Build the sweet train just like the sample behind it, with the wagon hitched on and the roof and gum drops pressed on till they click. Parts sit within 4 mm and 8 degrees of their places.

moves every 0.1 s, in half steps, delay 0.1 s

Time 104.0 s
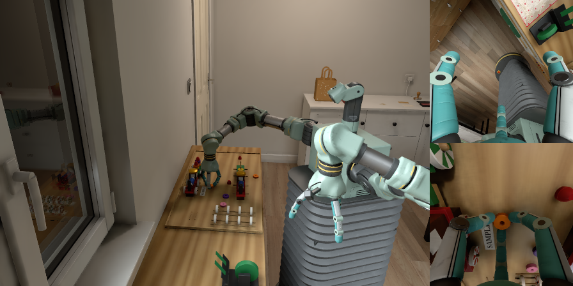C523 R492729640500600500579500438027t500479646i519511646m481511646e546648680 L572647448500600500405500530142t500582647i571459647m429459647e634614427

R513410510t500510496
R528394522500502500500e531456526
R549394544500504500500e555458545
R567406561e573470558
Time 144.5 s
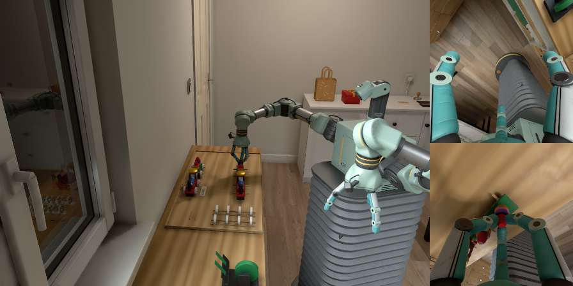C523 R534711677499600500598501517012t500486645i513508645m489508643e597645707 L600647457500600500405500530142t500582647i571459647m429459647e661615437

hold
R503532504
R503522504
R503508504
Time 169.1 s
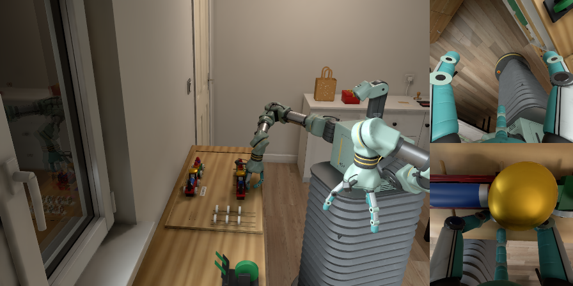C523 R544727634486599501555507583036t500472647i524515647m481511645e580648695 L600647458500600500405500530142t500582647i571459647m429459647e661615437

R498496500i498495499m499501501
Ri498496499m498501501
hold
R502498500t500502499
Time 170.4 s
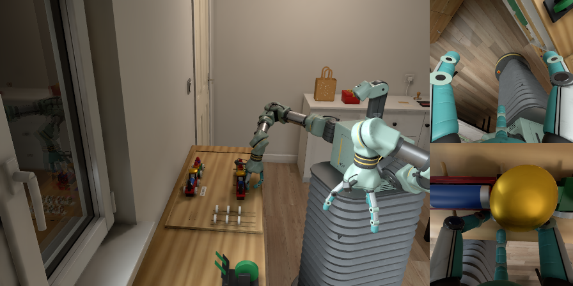C523 R544727634486599501555507583040t500470647i525517647m478512645e580647695 L600647458500600500405500530142t500582647i571459647m429459647e661615437

Ri503501500
hold
Rt500496500i506502500m494503501
R506498501i506501500m494504501
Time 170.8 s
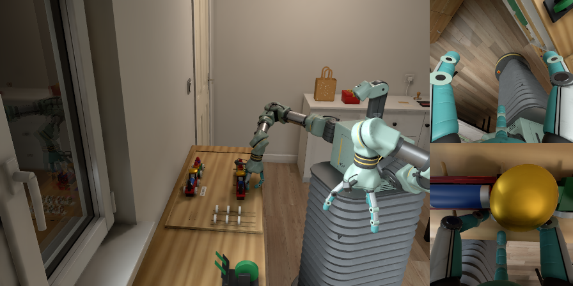C523 R544727634486599501555507583046t500468647i527518647m475514646e580647695 L600647458500600500405500530142t500582647i571459647m429459647e661615437

R512498501500500502500i506500500
R518500500501502504500m497502500
R524502501501502510500t500509500i492495500m508495500
R524502499502502518500t500512500i489494500m510494500
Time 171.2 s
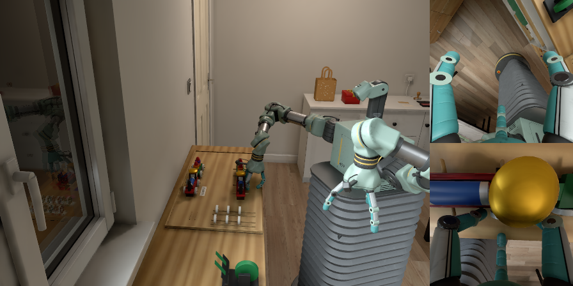C523 R545727634485599501555507583057t500464646i533519647m470518646e580648696 L599647458500600500405500530142t500582647i571459647m429459647e661615437

R520500500501500520500t500512500i489494500m510494500
Rt500505500i490495500m504497500
Rt500505500i495497500m504497500
Rt500501500i498499499m501499500
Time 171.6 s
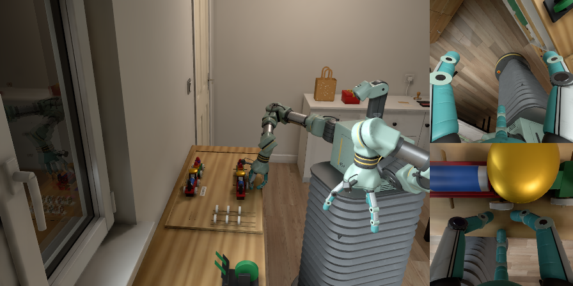C523 R548727634475597502554512583032t500477647i522512647m480512647e582649697 L600647458500600500405500530142t500582647i571459647m429459647e661615437

Rt500505499i495497498m506497498
Rt500501500i499500500m501500500
R498496500t500504499i494497498m505497498
R490494501500502502500t500507497i490494496m509495496
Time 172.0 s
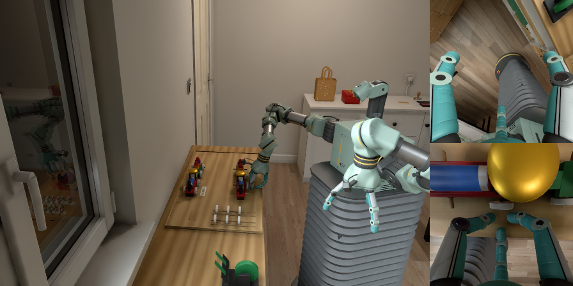C523 R548727634475597502554512583023t500480646i517510646m483510646e582649697 L599647458500600500405500530142t500582647i571459647m429459647e661615437

R484494500t500499501i500500501m499501501
R482496502t500497501i504502502
R486496500
R492498501m498501501
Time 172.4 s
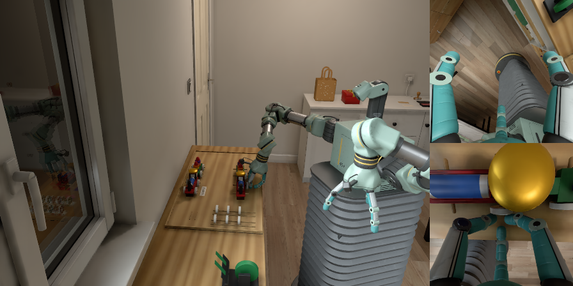C523 R545727634474597502555513583021t500481646i516509646m484509646e581649697 L600647458500600500405500530142t500582647i571459647m429459647e661615437

hold
hold
hold
R510476501
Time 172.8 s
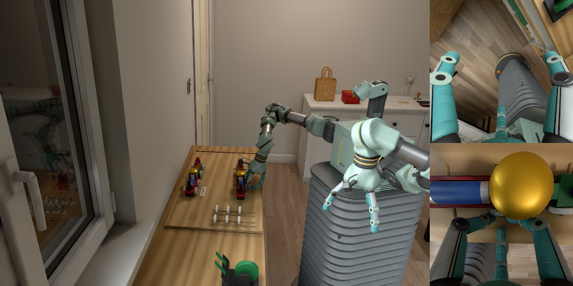C523 R545727634474597502555513583024t500480646i517510647m483510647e581649697 L600647458500600500405500530142t500582647i571459647m429459647e661615437

R516452500
R514418500e513462510
R506398497t500495500i504502500m496502500
R497398473t500487500i511507500m489506500
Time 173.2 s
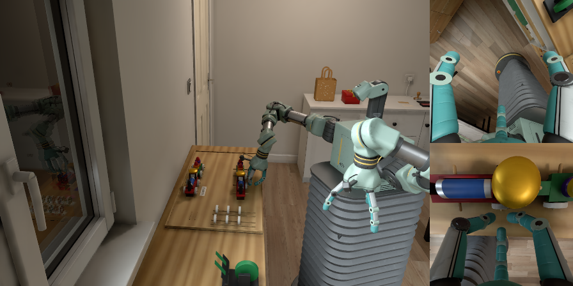C523 R546720634474597502555513583024t500480646i517510647m483510647e583646698 L599647458500600500405500530142t500582647i571459647m429459647e661615437

R487416440498500498500t500484500i514508500m486508500
R478450401499500494500
R470482371499502492500
R468504355499502492500
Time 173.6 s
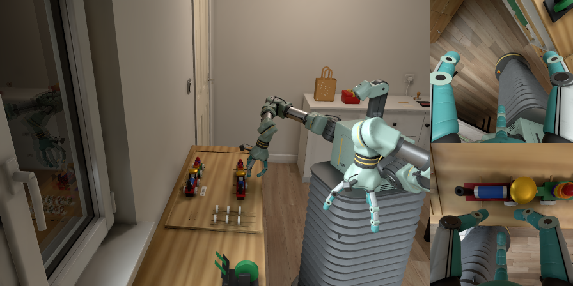C523 R544704622476597502555512583054t500464646i530517647m470517647e572637686 L600647458500600500405500530142t500582647i571459647m429459647e661615437

R466510349499502494500
R466510349499502494500e418498351
R468510351499502494500
R466510351499502494500
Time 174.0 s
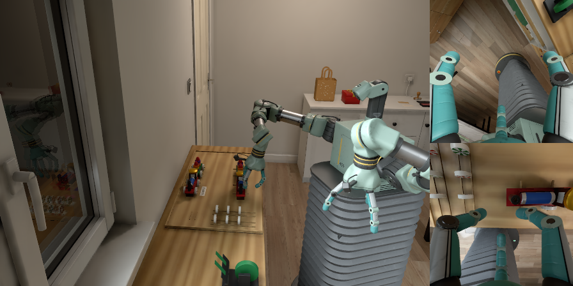C523 R538706598480598502557510582057t500463646i532518647m469518647e559636666 L599647458500600500405500530142t500582647i571459647m429459647e661615437

R468510353497500494500
R467514359497500494500
R470522371
R481542413498502498500
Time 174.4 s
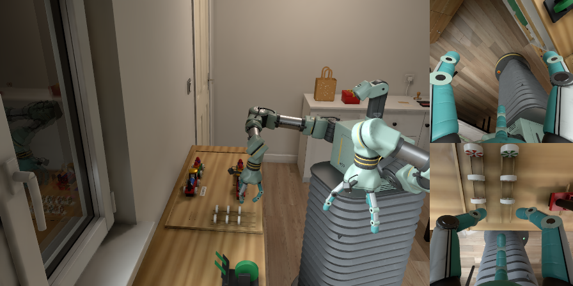C523 R532708571485599502558508581057t500463646i532518647m468518647e550638639 L600647458500600500405500530142t500582647i571459647m429459647e662615437

R491556457
R499546492
hold
hold
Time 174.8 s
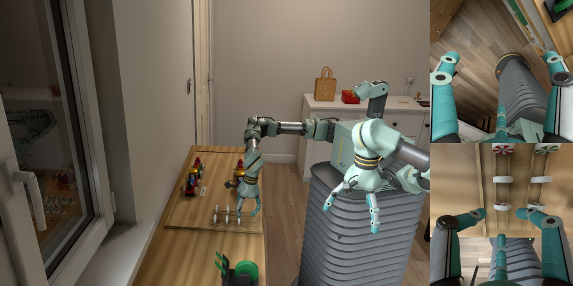C523 R529717559486599502559507581057t500463646i532518647m468518647e549644627 L600647457500600500405500530142t500582647i571459647m429459647e662614437

hold
R502498502
hold
hold
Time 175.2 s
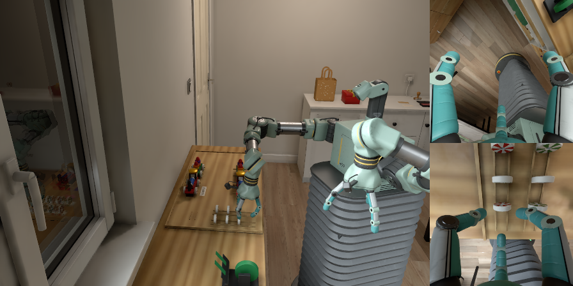C523 R529718559486599501559508581057t500463646i532518647m468518647e549645627 L600647458500600500405500530142t500582647i571459647m429459647e662615437

R501498504
R501498506
hold
hold
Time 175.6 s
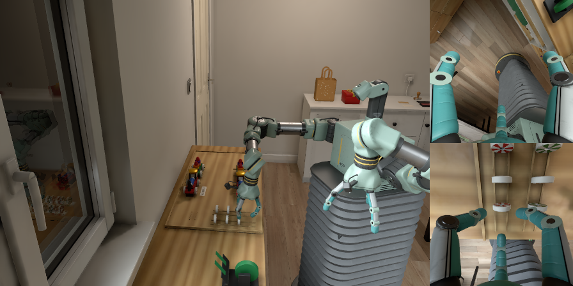C523 R529718560486599501559508581057t500463646i532518647m468518647e549645628 L600647458500600500405500530142t500582647i571459647m429459647e662615437

hold
R500518502
R500536502
R500548502502500498500
R500544502t500503500i496498500m504498500
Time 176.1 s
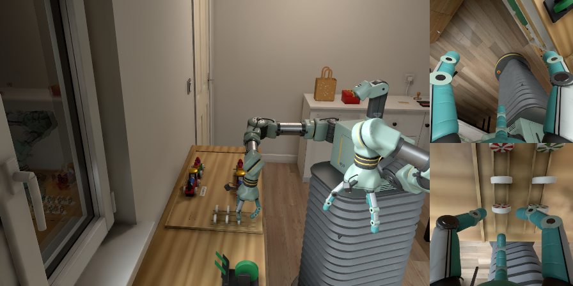C523 R529721560486599501559507581057t500463646i532518647m468518647e549647627 L600647458500600500405500530142t500582647i571459647m429459647e662615437

R500528502t500510500m505497500
R502514502t500506500i496498500
Rt500504500i496498500m505497500
Rt500503500i496498500m504498500
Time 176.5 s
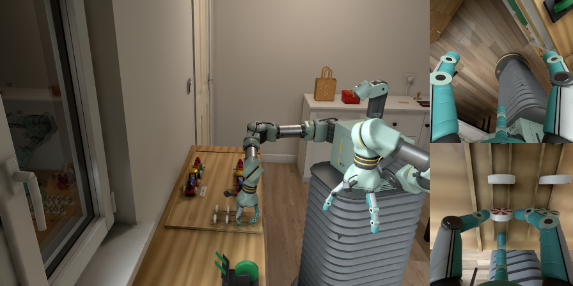C523 R529727560487599502559506581047t500470646i528516647m473516647e549651626 L599647458500600500405500530142t500582647i571459647m429459647e662615437

Rt500501500i499499500m501499500
R502492502t500504499i495497498m505497498
R502468502t500508497i490494496m510494496
R503440508t500511496i487492494m513493494
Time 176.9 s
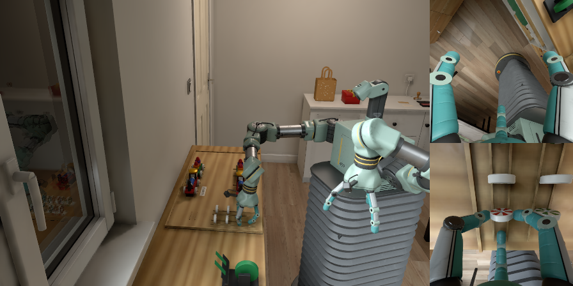C523 R529727560487599502559506581042t500471646i526515647m476514646e549651626 L600647458500600500405500530142t500582647i571459647m429459647e662615437

R513428540m509495496
R526436580500498500500t500510497i490489496m506497498
R538456616t500510497i492487496
R543474636500496500500m501499500
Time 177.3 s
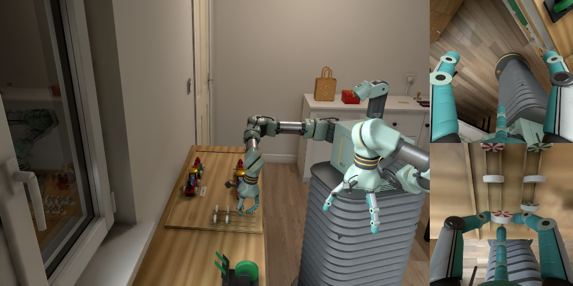C523 R531716568486599502558506581028t500474646i521517645m488507641e550642639 L600647457500600500405500530142t500582647i571459647m429459647e662614437

R548486645t500508498i494488497m498501501
R548488647t500506498i497489498m495503502
R548488645500498500500t500504499i499491499m494504503
R547492639t500503499i500493499m494504503
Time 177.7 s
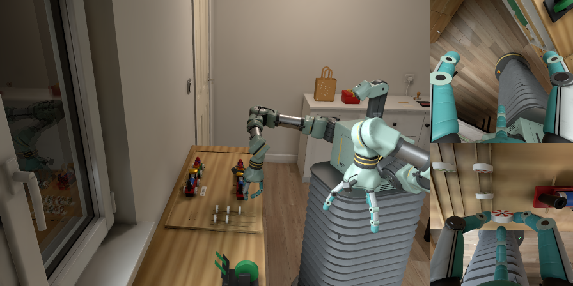C523 R538713591486599501557507582030t500474646i523516646m487507642e555640658 L600647458500600500405500530142t500582647i571459647m429459647e662615437

R540520614500498498500t500502499i499495499m495503502
R528552582500498498500m496502502
R515574544i498497499
R508574519t500505498i494494497m502499499
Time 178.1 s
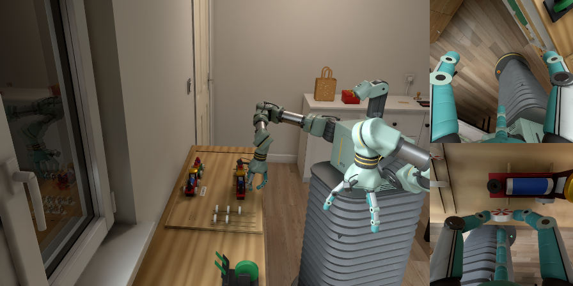C523 R546718613486599501556507583037t500472646i525515647m481512645e566644680 L600647458500600500405500530142t500582647i571459647m429459647e662615437

R502550502t500508498i490492496m505497497
R502522500m506496497
Rt500509497i489491495m506496497
Rt500508497i492491496m502498499
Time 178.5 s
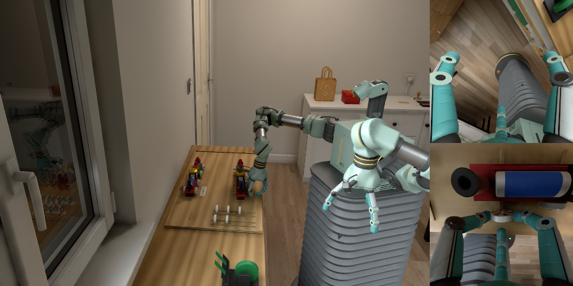C523 R546727614486599501556507583033t500473646i524515646m484509643e566648680 L599647458500600500405500530142t500582647i571459647m429459647e662615437

Rt500506498i495491497m498501501
Rt500504499i498492499m495503503
Rt500503499i499493499m494504503
R500498498t500502499i499495499m495503502
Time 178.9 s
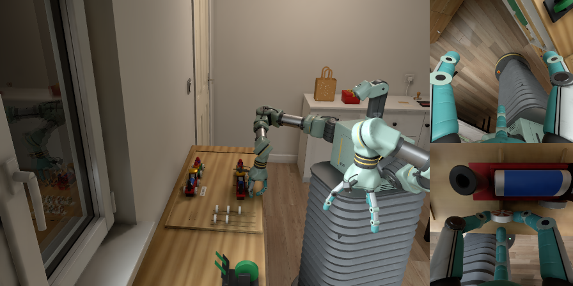C523 R546726614486599501556507583032t500473646i524516646m485509643e566648680 L600647458500600500405500530142t500582647i571459647m429459647e662615437

Ri499496499m496502501
Rt500502500i498497499
Rt500505499i494495498m502499500
Rt500508497i490492495m506497497
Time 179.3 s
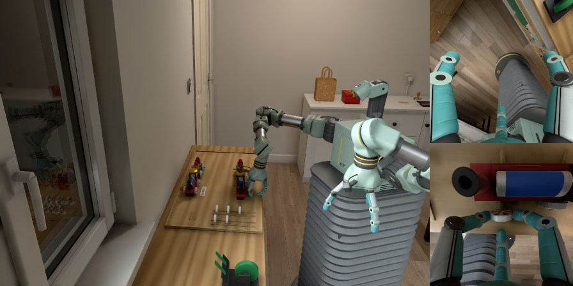C523 R546727614486599501556507583038t500472646i526515647m480512645e566648680 L600647458500600500405500530142t500582647i571459647m429459647e662615437

Ri490492496
Rt500507498i493493497m503498499
R500498500t500505499i496493498m499501501
R498498502t500506499i495492498m499501501
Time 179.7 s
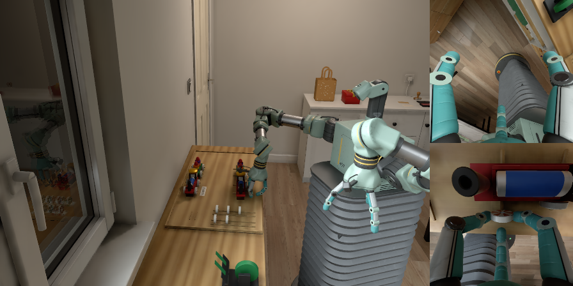C523 R546727614486599501556507583032t500474646i523516646m485509643e566648680 L600647458500600500405500530142t500582647i571459647m429459647e662615437

R494498501500502500500t500505499i496492499m498501501
R494496503t500504499i497494499m498501501
R494496501t500503499i498494499m497502501
R496496501i498495499m497502501
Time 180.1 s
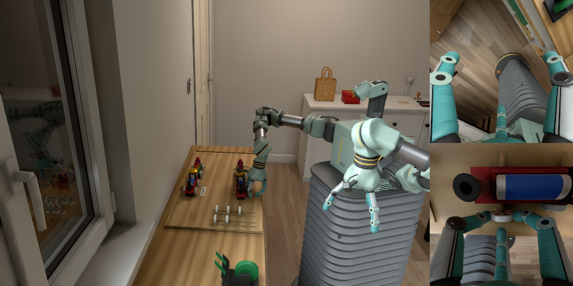C523 R545727614487599501556507582034t500473647i525515647m483510644e566648680 L600647458500600500405500530142t500582647i571459647m429459647e662615437

R496496501t500502499i498496499
R498498504m498501501
R498500504i497497499m498501501
R498502502i498497499
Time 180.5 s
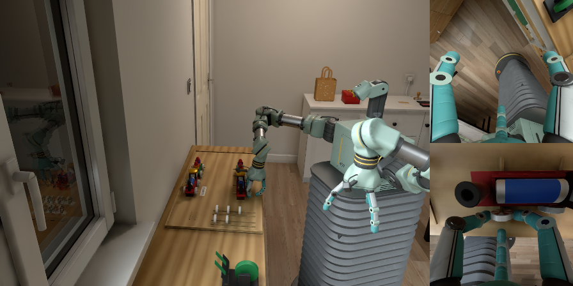C523 R544726614487599501556507582037t500473647i525515647m480512645e566648680 L600647458500600500405500530142t500582647i571459647m429459647e662615437

R498500500
R496498498
R496496500
R496496501t500502500
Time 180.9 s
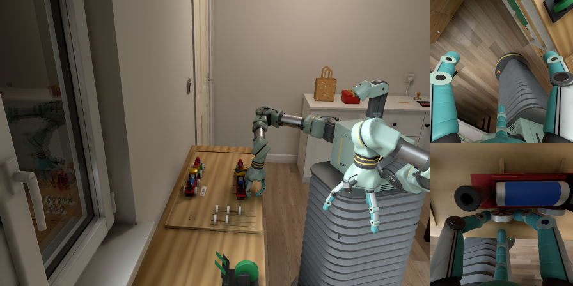C523 R543727614487599501556507582038t500473647i526515647m479512646e565648679 L600647458500600500405500530142t500582647i571459647m429459647e662615437

R498496504
hold
hold
hold
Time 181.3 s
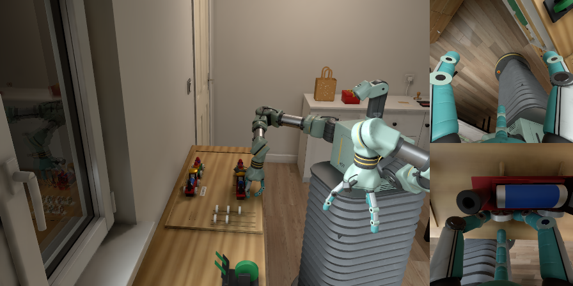C523 R543726614487599501556507582039t500472647i526515647m479512646e565648679 L600647458500600500405500530142t500582647i571459647m429459647e662615437

Rt500501499i499499499
Rt500500499i499500500
Rt500498500i501501500m499501500
Rt500497500i503501500m497502500
Rt500496500i504502500m496502500
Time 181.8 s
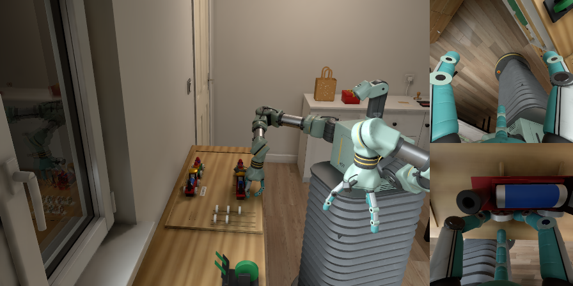C523 R543726614487599501556507582040t500471647i526516647m479512646e566648679 L600647458500600500405500530142t500582647i571459647m429459647e662615437

Rm496502500
Rt500498500i503501500
hold
R502498500t500496500i504502500m495503500
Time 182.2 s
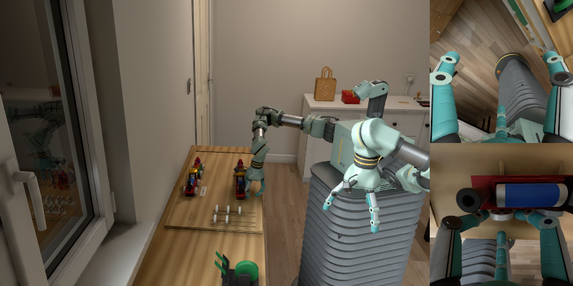C523 R543726614486599501556507582048t500468647i529518647m475515646e566648679 L600647458500600500405500530142t500582647i571459647m429459647e662615437

R504498500i503501500
R510500501500500502500
R518500500501500506500
R522502501500500514500t500510500i491495500m507496501
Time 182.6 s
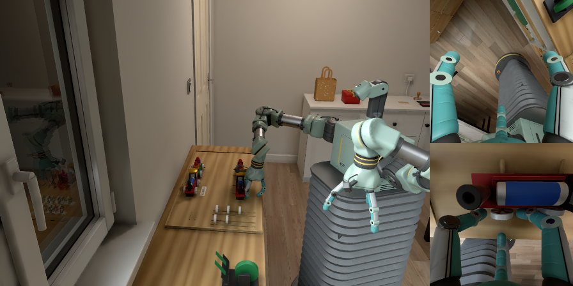C523 R543726614486599501556507582056t500464647i532519647m470517646e566648680 L600647458500600500405500530142t500582647i571459647m429459647e662615437

R524500501501498520500t500513500i489493500m510494501
R520500500501500520500t500513500i488493499m510494500
Rt500503499i496498499m503498499
Rt500506498i492495497m508495497
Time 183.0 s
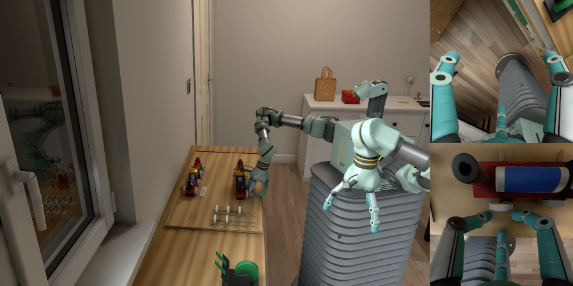C523 R546727614476597502555512583035t500476647i523513647m478513647e566649680 L600647458500600500405500530142t500582647i571459647m429459647e662615437

Rt500501500i499499500m501499500
Rt500505499i494497498m506497498
Rt500507497i491495496m509495496
Rt500501500i499500500m501499500
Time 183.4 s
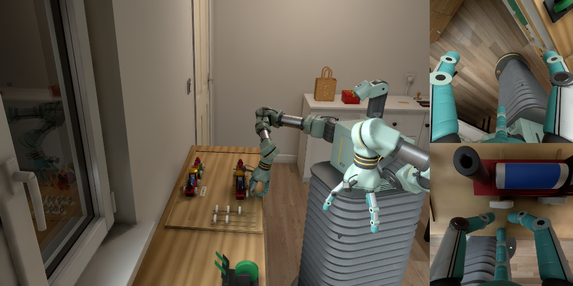C523 R547727614474597502555513582023t500480646i517510645m484510645e566649680 L599647458500600500405500530142t500582647i571459647m429459647e662615437

R492496501i503502502m497502502
R482494502t500498501i502501501m498501501
R477494503t500498502i502501502m498501502
R481496504t500502499i497498499m503498499
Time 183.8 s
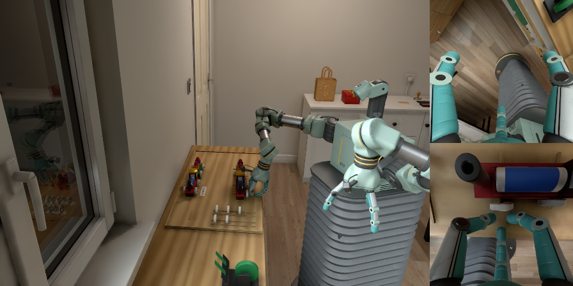C523 R545727614474597502555513583021t500481646i516510645m484509645e566649680 L600647458500600500405500530142t500582647i571459647m429459647e662615437

R488498502t500506498i492495497m508496497
Rt500499501i501500501m498501501
Rt500497502
Ri505503502
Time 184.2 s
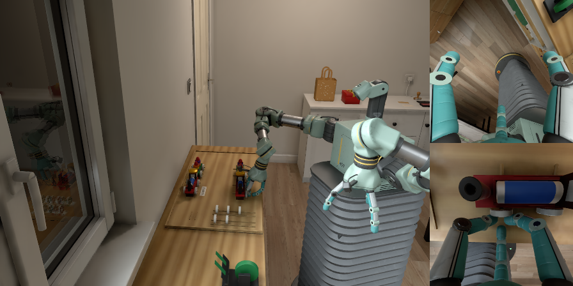C523 R542727614474597502555513583013t500484645i512507644m488507644e566649680 L600647458500600500405500530142t500582647i571459647m429459647e662615437

Rm498501501
hold
R508484501
R516464500
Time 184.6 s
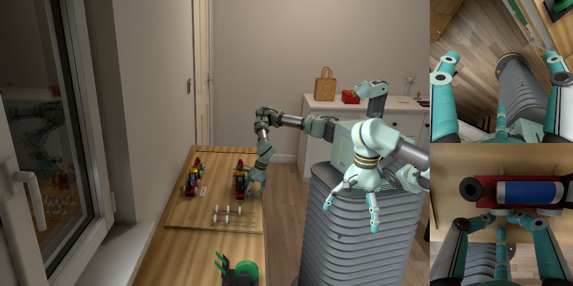C523 R542727614474597502555513583023t500480647i517510646m483510647e566649680 L600647458500600500405500530142t500582647i571459647m429459647e662615437

R516434500
R510408499e507444505
R497396492498502500500e505436495
R489398476t500498500i502501500m498501500
